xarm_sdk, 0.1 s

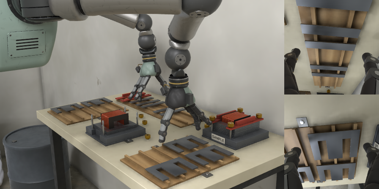R 463 -247 51, 3 -2 -100, 100 1 3, 126, tips 0 -74 145, 23 101 131, 0 72 147, -23 101 131. L 639 147 49, -1 -18 -98, 100 0 -1, 126, tips 0 74 145, 23 -101 130, 0 -72 147, -23 -102 130. Base. Camera -221 -1081 470, 53 81 -27, 83 -55 -3
right.set_servo_cartesian([462.9, -247.0, 50.7, 178.5, 1.3, 90.4])
right.set_gripper_position(850)
right.move_thumb(0.0, -73.5, 145.0)
right.move_index(23.0, 100.7, 130.9)
right.move_middle(0.0, 72.3, 146.6)
right.move_ring(-23.0, 100.8, 130.8)
left.set_servo_cartesian([639.1, 147.3, 49.2, -179.3, 10.1, 90.4])
left.set_gripper_position(850)
left.move_thumb(0.0, 73.6, 144.9)
left.move_index(23.0, -101.4, 130.3)
left.move_middle(0.0, -71.6, 146.7)
left.move_ring(-23.0, -101.6, 130.2)
base.move(0.0, 0.0, 0.0)

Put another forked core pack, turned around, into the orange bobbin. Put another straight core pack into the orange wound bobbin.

right.set_servo_cartesian([462.3, -247.2, 47.7, 178.5, 1.3, 90.4])
right.move_index(23.0, 103.2, 128.4)
right.move_middle(0.0, 71.4, 146.6)
right.move_ring(-23.0, 103.9, 127.7)
left.set_servo_cartesian([638.7, 148.1, 46.8, -179.3, 10.1, 90.4])
left.move_thumb(0.0, 73.4, 145.1)
left.move_index(23.0, -103.3, 129.0)
left.move_middle(0.0, -71.4, 146.7)
left.move_ring(-23.0, -103.6, 128.1)
base.move(0.1, 0.0, 0.0)
